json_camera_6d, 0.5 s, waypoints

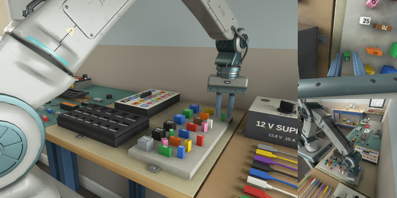R 240 45 654, 1 96 29, -94 -9 32, 22. Base. Camera 275, 0 -96 -29
{"arm": {"position": [0.240, 0.045, 0.654], "rotation": [-0.333, 0.273, -0.902, -0.943, -0.090, 0.321], "gripper": 0.022}, "base": [0.000, 0.000, 0.000]}

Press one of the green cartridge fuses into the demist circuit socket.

{"arm": {"position": [0.231, 0.027, 0.644], "rotation": [-0.341, 0.272, -0.900, -0.940, -0.092, 0.329], "gripper": 0.000}, "base": [0.000, 0.000, -0.001]}
